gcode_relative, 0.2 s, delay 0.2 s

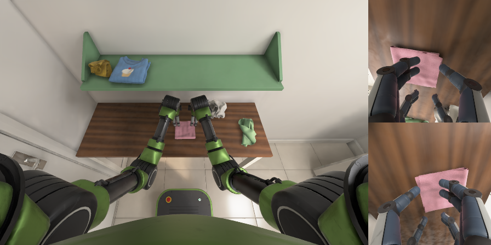R 581 -57 855, -11 9 -99, -99 3 12, 37, tips 0 -27 146, 12 26 147, -12 26 147. L 580 47 855, -12 -9 -99, 99 3 -12, 37, tips 0 28 146, 12 -27 146, -12 -27 146. Base. Camera 103 0 1614, 52 0 -85, 0 -100 0

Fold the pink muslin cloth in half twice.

T1 G91 G1 X-4.5 Y-0.6 Z2.2 A0.0 B-1.5 C-0.5 S37.2
T2 G91 G1 X-4.7 Y-0.2 Z3.1 A0.0 B-1.3 C0.0 S38.1
